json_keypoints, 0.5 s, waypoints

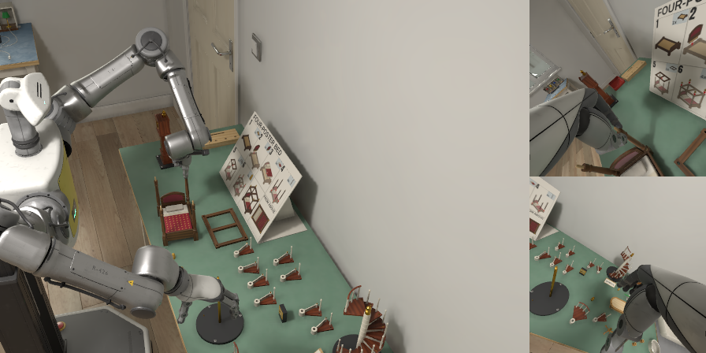R 439 -476 310, 0 0 -100, 100 0 0, 104, tips 9 -10 133, 25 112 135, 7 113 135, -11 113 131. L 479 220 181, 0 2 -100, -8 -100 -2, 0, tips 17 -39 134, 17 -64 136, 7 -47 78, -11 -44 68. Base. Camera 346 -1270 1376, 21 75 -63, 97 -25 3
{"right": {"points": [438.8, -475.9, 430.3, 376.7, -475.7, 310.5, 500.4, -475.7, 310.2], "thumb": [8.8, -10.0, 133.1], "index": [24.9, 112.2, 134.9], "middle": [6.5, 112.7, 135.3], "ring": [-11.4, 113.1, 131.3]}, "left": {"points": [479.0, 218.1, 300.9, 478.6, 210.1, 180.8, 480.2, 230.4, 181.1], "thumb": [16.6, -39.0, 134.4], "index": [17.0, -64.1, 135.5], "middle": [7.2, -47.0, 77.5], "ring": [-10.7, -44.3, 68.2]}, "base": [0.0, 0.0, 0.000]}

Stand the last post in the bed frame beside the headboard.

{"right": {"points": [438.7, -476.1, 430.2, 376.6, -475.8, 310.4, 500.3, -475.8, 310.1]}, "left": {"points": [479.1, 217.9, 294.3, 478.7, 210.1, 174.1, 480.3, 230.1, 174.5], "thumb": [16.5, -41.8, 134.1], "index": [17.2, -62.0, 135.0], "middle": [7.1, -46.7, 78.1], "ring": [-10.7, -44.3, 68.1]}, "base": [-0.1, 0.1, 0.000]}
